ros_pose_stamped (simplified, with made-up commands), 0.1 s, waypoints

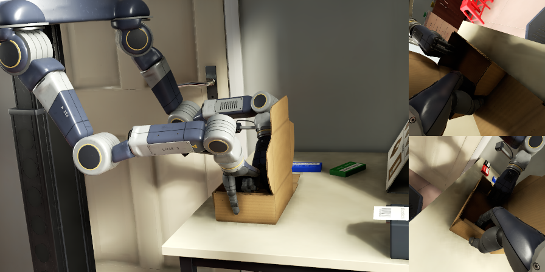R 512 1 40, 3 2 -100, -16 99 1, 8, tips 16 33 125, 22 55 123, 6 56 123, -10 43 52, -22 42 51. L 502 219 21, 26 15 -95, -6 99 14, 0, tips 17 -40 124, 21 -54 127, 3 -49 122, -10 -40 66, -22 -39 60. Base. Camera 1124 -1116 498, -52 83 -21, 86 51 -7
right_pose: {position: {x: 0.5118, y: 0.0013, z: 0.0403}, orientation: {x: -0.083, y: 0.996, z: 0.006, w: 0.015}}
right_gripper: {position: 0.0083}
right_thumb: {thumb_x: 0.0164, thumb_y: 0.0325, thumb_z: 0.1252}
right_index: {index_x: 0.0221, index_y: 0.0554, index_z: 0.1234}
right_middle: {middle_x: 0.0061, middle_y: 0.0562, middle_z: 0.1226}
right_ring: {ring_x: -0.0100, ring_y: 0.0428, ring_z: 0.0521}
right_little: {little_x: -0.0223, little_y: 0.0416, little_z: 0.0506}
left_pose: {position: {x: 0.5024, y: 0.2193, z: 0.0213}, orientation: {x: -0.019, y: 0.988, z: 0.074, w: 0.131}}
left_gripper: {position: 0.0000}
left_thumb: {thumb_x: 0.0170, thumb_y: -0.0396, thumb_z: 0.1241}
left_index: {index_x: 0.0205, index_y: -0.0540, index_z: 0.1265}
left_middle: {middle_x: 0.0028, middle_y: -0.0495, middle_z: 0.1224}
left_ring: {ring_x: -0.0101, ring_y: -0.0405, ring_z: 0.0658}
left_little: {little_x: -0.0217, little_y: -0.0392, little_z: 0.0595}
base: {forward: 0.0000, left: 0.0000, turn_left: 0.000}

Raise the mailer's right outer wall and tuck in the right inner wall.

right_pose: {position: {x: 0.5093, y: 0.0011, z: 0.0315}, orientation: {x: -0.082, y: 0.997, z: 0.004, w: -0.002}}
right_gripper: {position: 0.0089}
right_thumb: {thumb_x: 0.0167, thumb_y: 0.0323, thumb_z: 0.1248}
right_index: {index_x: 0.0221, index_y: 0.0573, index_z: 0.1234}
right_middle: {middle_x: 0.0061, middle_y: 0.0581, middle_z: 0.1226}
right_ring: {ring_x: -0.0101, ring_y: 0.0429, ring_z: 0.0538}
right_little: {little_x: -0.0217, little_y: 0.0417, little_z: 0.0508}
left_pose: {position: {x: 0.5007, y: 0.2196, z: 0.0085}, orientation: {x: -0.020, y: 0.989, z: 0.072, w: 0.126}}
left_gripper: {position: 0.0002}
left_thumb: {thumb_x: 0.0175, thumb_y: -0.0551, thumb_z: 0.1181}
left_index: {index_x: 0.0210, index_y: -0.0562, index_z: 0.1277}
left_middle: {middle_x: 0.0039, middle_y: -0.0446, middle_z: 0.1200}
left_ring: {ring_x: -0.0098, ring_y: -0.0399, ring_z: 0.0666}
left_little: {little_x: -0.0211, little_y: -0.0388, little_z: 0.0594}
